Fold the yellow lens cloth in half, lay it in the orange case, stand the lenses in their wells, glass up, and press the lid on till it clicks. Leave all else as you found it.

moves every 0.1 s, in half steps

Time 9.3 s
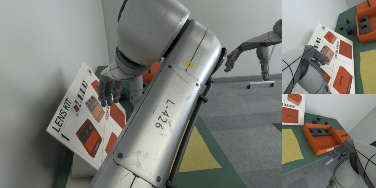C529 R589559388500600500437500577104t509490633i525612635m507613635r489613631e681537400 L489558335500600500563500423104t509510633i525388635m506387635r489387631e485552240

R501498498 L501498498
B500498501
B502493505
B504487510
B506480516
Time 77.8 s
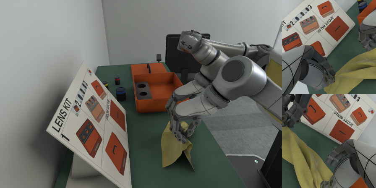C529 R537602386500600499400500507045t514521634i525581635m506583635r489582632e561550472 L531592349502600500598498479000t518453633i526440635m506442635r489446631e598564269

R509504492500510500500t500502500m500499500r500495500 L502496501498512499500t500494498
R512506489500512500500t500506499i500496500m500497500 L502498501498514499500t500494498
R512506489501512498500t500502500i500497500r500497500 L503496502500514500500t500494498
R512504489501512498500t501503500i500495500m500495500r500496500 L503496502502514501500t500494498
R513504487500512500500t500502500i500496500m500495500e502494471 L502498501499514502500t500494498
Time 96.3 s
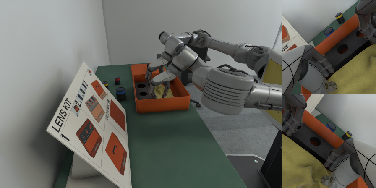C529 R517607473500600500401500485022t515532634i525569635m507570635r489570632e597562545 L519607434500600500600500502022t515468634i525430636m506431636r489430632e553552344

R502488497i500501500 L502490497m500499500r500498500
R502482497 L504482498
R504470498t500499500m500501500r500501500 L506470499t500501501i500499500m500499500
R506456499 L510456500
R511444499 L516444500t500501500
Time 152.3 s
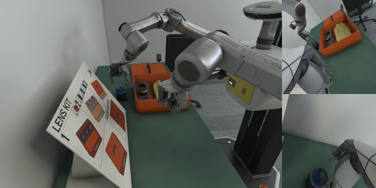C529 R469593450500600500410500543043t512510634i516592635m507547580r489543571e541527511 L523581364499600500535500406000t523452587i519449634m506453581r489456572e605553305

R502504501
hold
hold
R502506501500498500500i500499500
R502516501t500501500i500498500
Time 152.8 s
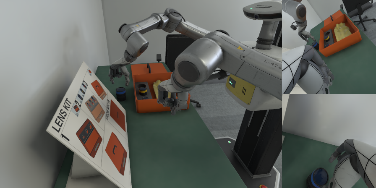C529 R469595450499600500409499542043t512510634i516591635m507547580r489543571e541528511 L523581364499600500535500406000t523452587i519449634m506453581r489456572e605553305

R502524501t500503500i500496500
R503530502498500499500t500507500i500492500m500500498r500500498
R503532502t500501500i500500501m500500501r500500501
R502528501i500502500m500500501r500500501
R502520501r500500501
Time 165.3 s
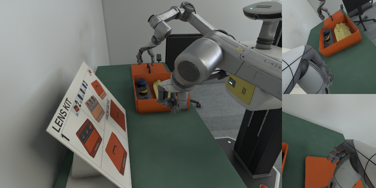C529 R505592517500600500410500544069t512508634i525595636m506593635r489591631e577522574 L523581364500600500535500406000t523452587i519449634m506453581r489456572e605553305

R511502544500478500500t501505500i500496500m500495500r500496500
R509502543500478500500t501505500i500495500m500495500r500495500
R509504543500480500500m500495500r500496500
R511504544500480500500t501504500i500495500m500495500r500495500
R512504543499478502500t501504500i500495500m500495500r500496500
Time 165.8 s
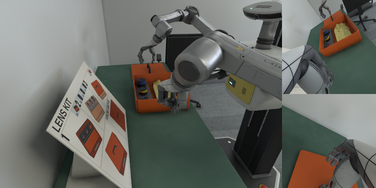C529 R507593528500600500403500525056t513514634i525588636m506585636r489584631e588529586 L523581364500600500535500406000t523452587i519449634m506453581r489456572e605553305

R510502542497478500500t501504500i500495500m500495500r500495500
R509502543498480499500t501504500i500495500m500495500r500496500
R509504543500480500500t501504500i500495500m500495500r500495500
R509504543500478500500t501504501i500494500m500495500r500496500
R509502543500478500500t501505501i500494500m500495500r500496500
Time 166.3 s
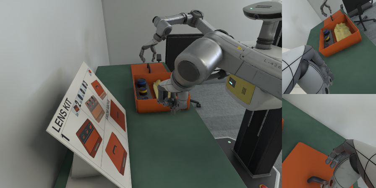C529 R510594539500600500400500505042t514520634i525579636m506577635r489578631e600536594 L523581364500600500535500406000t523452587i519449634m506453581r489456572e605553305

R510504542500480500500t501504500i500494500m500496500r500497500
R511502537499482502500t501505500i500494500m500496500r500496500
R508502529499484502500t500502500i500499500m500499500
R507502521500490500500t500506499i500497499m500498499
R504500511t500501500i500499500m500499500
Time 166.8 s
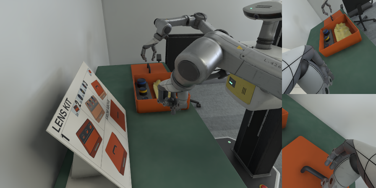C529 R511595547500600500400500492032t514526634i525574636m506573635r489573631e609541598 L523581364499600500535500406000t523452587i519449634m506453581r489456572e605553305

R502498504500498500500t500502500
Rt500505499i500497500m500499500
Rt500502500i501500500m500501500
Ri500501500m500501500
hold
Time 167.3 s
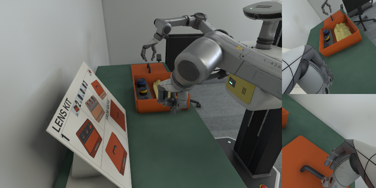C529 R511595547500600500400500491028t515529634i525573636m506573635r489573631e609541598 L523581364500600500535500406000t523452587i519449634m506453581r489456572e605553305

R502498497t500499500
hold
hold
R501498498
hold
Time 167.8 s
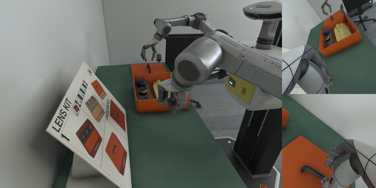C529 R511595547500600500400500491028t515528634i525573636m506573635r489573631e609541598 L523581364500600500535500406000t523452587i519449634m506453581r489456572e605553305

hold
R503508500
R503520500i500499500
R501532498m500499500
R501536498m501500500
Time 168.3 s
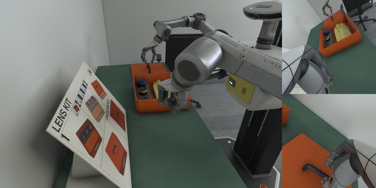C529 R511600547500600500400500491028t515529634i525572636m506573635r489573631e608541598 L523581364499600500535500406000t523452587i519449634m506453581r489456572e605553305

R501538498t500501500m500499500
R503536500
R503530500500500500500
R503522500i500498500m500498500r500499500
R503512500t501504500i500494500m500495500r500496500
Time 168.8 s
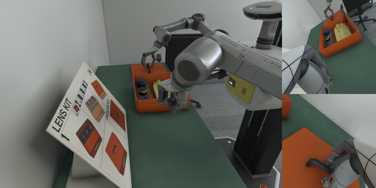C529 R511609546500600500400500491026t515529634i525571636m506571635r489573631e607542598 L523581364500600500535500406000t523452587i519449634m506453581r489456572e605553305

Rm500495500
R502500501i500494500m500495500r500496500
Rt500503500i500494500m500495500r500496500
R501500498t500503500i500494500m500495500r500496500
R501500498t501503501i500494500m500495500r500496500
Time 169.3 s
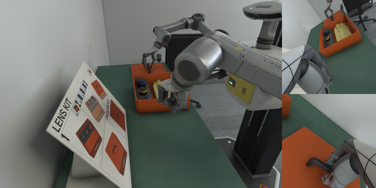C529 R511609546500600500400500491011t516535634i525562636m506563635r489566631e607542598 L523581364500600500535500406000t523452587i519449634m506453581r489456572e605553305

R503500500t501503501i500498500m500495500r500496500
R503500500t501504500i500499499m500495500r500496500
R503500500t501506500i500500499m500494500r499500500
Rt501506500
Rt501505500m500499499
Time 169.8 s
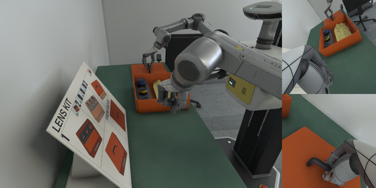C529 R511610546500600500400500491001t517542635i525561635m507557636r488564631e606542598 L523581364500600500535500406000t523452587i519449634m506453581r489456572e605553305

R503498500t501504500m500498499
Rt500505498i499497499m500497498
Rt501510496i499494498m500494498r501499500
R500496500t501513494i499492497m499493497
R503482500t501512495r500498499
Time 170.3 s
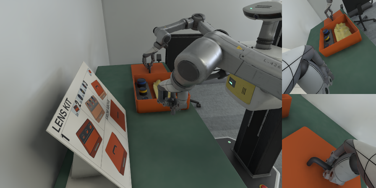C529 R511610547500600500400500491000t518545633i525559635m506555635r489564631e607542598 L523581364500600500535500406000t523452587i519449634m506453581r489456572e605553305

R503464500t501512496
R503444500t500511496
R502428497t500510496
R503424490t500510496
R503430477t500510496e489480491
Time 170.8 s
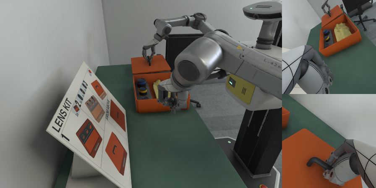C529 R511594545500600500400500491000t518545633i525559635m506555635r488563630e608541598 L523581364500600500535500406000t523452587i519449634m506453581r489456572e605553305

R505444455t500510496e477474484
R508460432t500510496
R511478409t499510497
R513488398t499510497
R512492392t499510497
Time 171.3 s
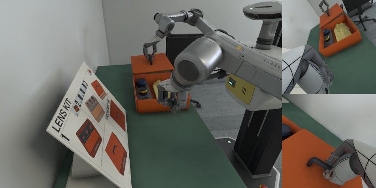C529 R513588524500600500400500491000t518545633i525559635m506555635r488563630e599534592 L523581364500600500535500406000t523452587i519449634m506453581r489456572e605553305

R512492392t499510496m500496498e433454449
R514492393t499510496e432452444
R515492392t499510496e433454436
R514492393t499510496e432456428
R514494393t499510497i499493498e434458422
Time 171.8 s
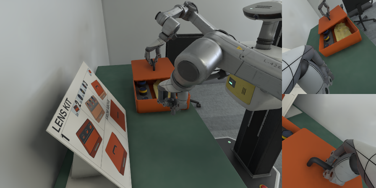C529 R516586496500600500400500491000t518545633i525559635m506555635r488563630e582522577 L523581364500600500535500406000t523452587i519449634m506453581r489456572e605553305

R514492393t499510496e436460416
R514492393t498510497e440464411
R512492395t498510496e444466407
R514492396t498510496e451470404
R513492400t498511496e457476407
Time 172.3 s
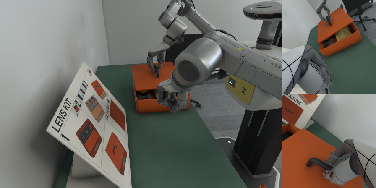C529 R518585467500600501400501491000t518545633i525559635m506555635r488563630e566511553 L523581364500600500535500406000t523452587i519449634m506453581r489456572e605553305

R511494412t498511496e466482414
R508496435t498510496e476488434
R506498457t498510496
R505498481t498510496
Rt498510497
